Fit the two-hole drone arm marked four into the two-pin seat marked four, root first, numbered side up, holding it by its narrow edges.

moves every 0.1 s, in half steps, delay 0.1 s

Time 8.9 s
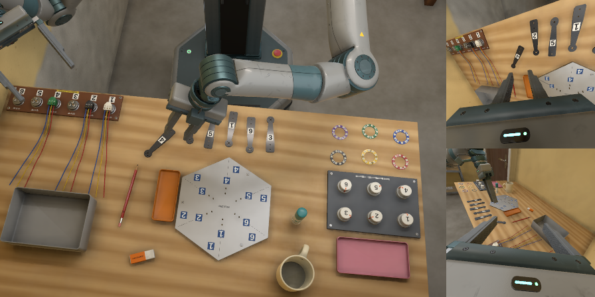C569 R395720375561541432428495431128e370761467 L468749355460591491591538482040e574716381

L456534503482536480500
L458536503480536480500
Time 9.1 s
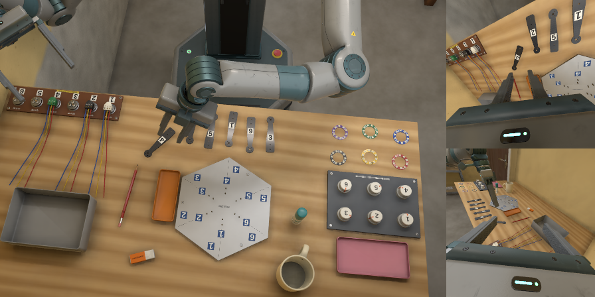C569 R395720375561541432428495431128e370761467 L462754355466594490590529467040e565713380

L458540503480534480500
L461540500480534480500
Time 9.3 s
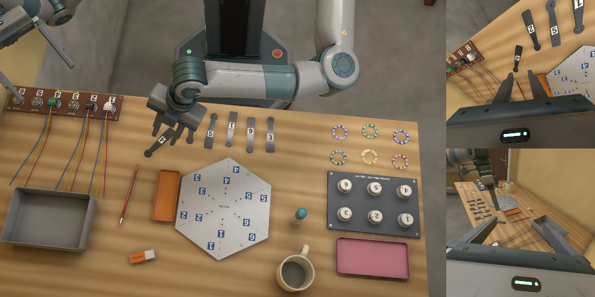C569 R395720375561541432428495431128e370761467 L459757355470595489588523458040e562712380

L463538501482532480500
L470536501484530481500
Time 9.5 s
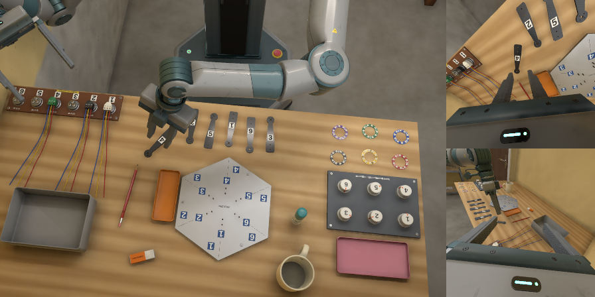C569 R395720375561541432428495431128e370761467 L455762355476596485583512445040e553711380

L476532502487526484500
L483526500490520488500
